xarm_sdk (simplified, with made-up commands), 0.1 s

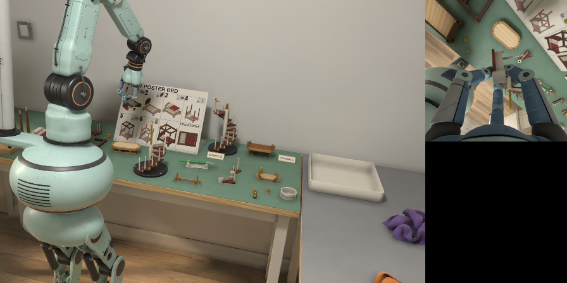R 335 -46 258, -1 18 -98, 27 -95 -18, 0, tips 0 -9 144, 10 4 144, 1 5 142. Base. Camera -1159 -765 795, 90 20 -39, 26 -96 8
arm.set_servo_cartesian([335.3, -45.6, 258.2, -169.7, -2.0, 15.4])
arm.set_gripper_position(1)
arm.move_thumb(0.0, -9.0, 144.2)
arm.move_index(9.6, 3.6, 144.4)
arm.move_middle(0.5, 4.9, 141.6)
base.move(0.0, 0.0, 0.0)

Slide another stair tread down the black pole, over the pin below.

arm.set_servo_cartesian([355.8, 2.0, 238.1, -167.1, -6.7, 27.7])
arm.set_gripper_position(2)
arm.move_thumb(0.0, 0.4, 138.6)
arm.move_index(-0.4, -5.3, 137.4)
arm.move_middle(5.6, 0.6, 138.0)
base.move(0.0, 0.1, 0.0)
